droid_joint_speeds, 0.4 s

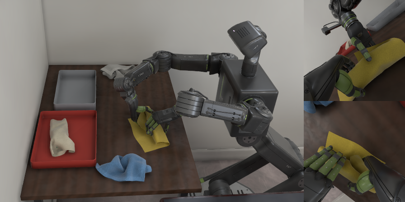R joints 88 15 -88 65 -68 105 -131, 422 -43 851, -91 -1 -42, 42 11 -90, 39, tips 15 20 125, 21 74 125, 4 74 125, -13 75 122, -27 76 109. L joints 113 12 -119 131 46 -89 130, 415 26 837, 28 2 -96, -96 -6 -28, 61, tips 18 4 124, 21 -74 126, 4 -71 126, -12 -66 122, -28 -90 109. Torso joints 281. Base. Camera 640 1392 1935, -12 -82 -56, -99 11 6

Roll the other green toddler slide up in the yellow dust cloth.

[0.10, -0.01, 0.00, -0.07, -0.18, -0.11, -0.13, 0.49, 0.000, -0.010, 0.000, 0.000, 0.011, 0.000, 0.000, 0.011, 0.000, 0.000, 0.011, 0.000, 0.000, 0.011, 0.000, 0.00, 0.00, 0.00, 0.00, 0.00, 0.00, 0.00, 0.52, 0.000, 0.000, 0.000, 0.000, 0.000, 0.000, 0.000, 0.000, 0.000, 0.000, 0.000, 0.000, 0.000, 0.000, 0.000, 0.000, 0.000, 0.000, 0.000]
